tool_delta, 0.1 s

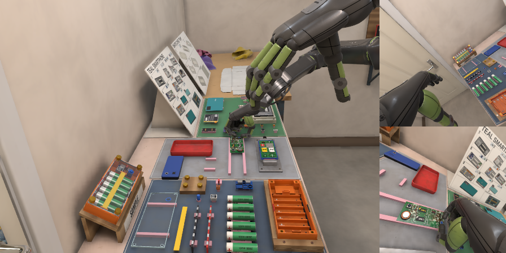R 136 519 996, -7 99 -8, -92 -4 39, 4, tips 17 33 106, 18 62 108, 7 43 74, -10 41 66, -21 39 59. L 139 154 412, 0 100 0, 99 0 -12, 96, tips 15 12 123, 21 -106 124, 4 -106 125, -13 -107 122, -28 -104 102. Base. Camera 1368, -3 42 91, 100 7 0

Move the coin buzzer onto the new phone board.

R500500500500500500496t500504500i501495500m500500500r500500499l501500499 L500500500500500500500 B500500500
